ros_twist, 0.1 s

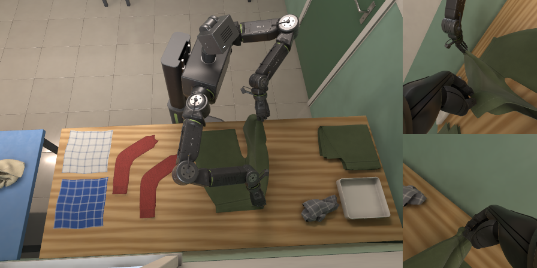R 478 -474 937, 25 9 -96, 53 -85 6, 0, tips 16 43 101, 19 52 106, 4 43 103, -10 42 102, -23 43 92. L 359 -93 1040, 21 8 -97, -35 94 0, 0, tips 14 -40 102, 18 -51 106, 3 -50 106, -11 -43 102, -23 -44 92. Base. Camera 255 -736 2217, -12 36 -92, 95 31 0

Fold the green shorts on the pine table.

right_twist: {linear: {x: -0.072, y: -0.025, z: 0.012}, angular: {x: 0.09, y: -0.11, z: -0.01}}
right_gripper: {position: 0.000}
right_thumb: {thumb_x: 0.000, thumb_y: 0.000, thumb_z: 0.000}
right_index: {index_x: 0.000, index_y: 0.000, index_z: 0.000}
right_middle: {middle_x: 0.000, middle_y: 0.000, middle_z: 0.000}
right_ring: {ring_x: 0.000, ring_y: 0.000, ring_z: 0.000}
right_little: {little_x: 0.000, little_y: 0.000, little_z: 0.000}
left_twist: {linear: {x: -0.105, y: -0.041, z: 0.010}, angular: {x: 0.04, y: -0.07, z: 0.07}}
left_gripper: {position: 0.000}
left_thumb: {thumb_x: 0.000, thumb_y: 0.000, thumb_z: 0.000}
left_index: {index_x: 0.000, index_y: 0.000, index_z: 0.000}
left_middle: {middle_x: 0.000, middle_y: 0.000, middle_z: 0.000}
left_ring: {ring_x: 0.000, ring_y: 0.000, ring_z: 0.000}
left_little: {little_x: 0.000, little_y: 0.000, little_z: 0.000}
cmd_vel: {linear: {x: 0.000, y: 0.000}, angular: {z: 0.00}}
